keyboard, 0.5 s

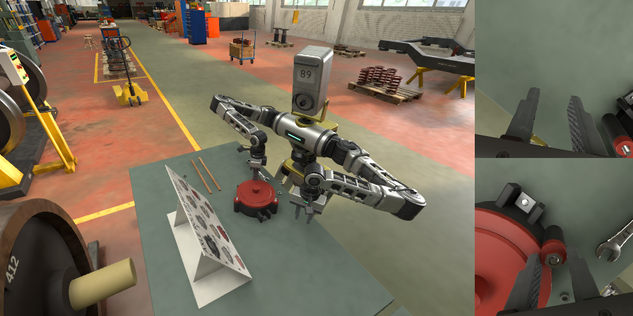R 93 685 823, 0 100 0, 20 0 98, 29. L 248 653 539, 0 100 0, -87 0 49, 32. Base. Camera 774, 0 58 82, 100 0 0

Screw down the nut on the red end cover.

R> q63 x2
